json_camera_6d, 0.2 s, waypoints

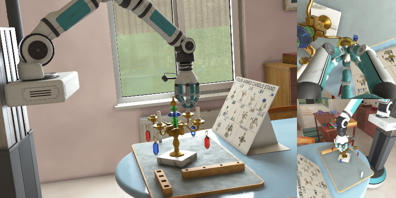R 169 25 1603, 6 99 12, 95 -9 28, 9, tips 0 -12 145, 11 -3 146, 7 10 146, -8 11 145, -12 -4 145. Base. Camera 543, -9 -98 -17
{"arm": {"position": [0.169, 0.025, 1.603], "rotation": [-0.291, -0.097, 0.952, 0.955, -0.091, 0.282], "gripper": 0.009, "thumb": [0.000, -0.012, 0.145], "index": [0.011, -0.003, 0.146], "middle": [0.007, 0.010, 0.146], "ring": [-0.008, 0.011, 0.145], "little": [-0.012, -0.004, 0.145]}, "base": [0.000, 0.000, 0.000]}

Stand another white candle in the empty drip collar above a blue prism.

{"arm": {"position": [0.166, 0.042, 1.603], "rotation": [-0.290, -0.100, 0.952, 0.956, -0.081, 0.283], "gripper": 0.000, "thumb": [0.000, -0.002, 0.140], "index": [-0.007, 0.002, 0.135], "middle": [-0.004, -0.005, 0.135], "ring": [0.002, -0.003, 0.136], "little": [0.004, 0.001, 0.136]}, "base": [0.000, -0.001, 0.000]}
